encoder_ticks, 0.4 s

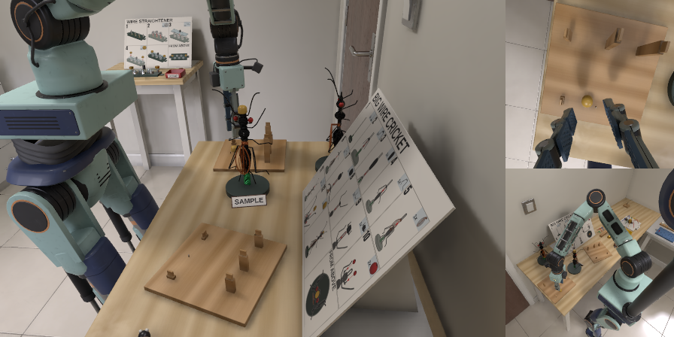R joints 17 63 63 125 -80 54 -108, 344 222 91, 1 0 -100, 45 -89 1, 43. Torso joints 427. Base. Camera 532 -727 489, -12 86 -49, 99 12 -5
2240,2763,2769,3474,1134,2664,818,43,427,0,0,2048

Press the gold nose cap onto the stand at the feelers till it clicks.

2218,2785,2743,3469,1105,2652,810,43,427,0,0,2048
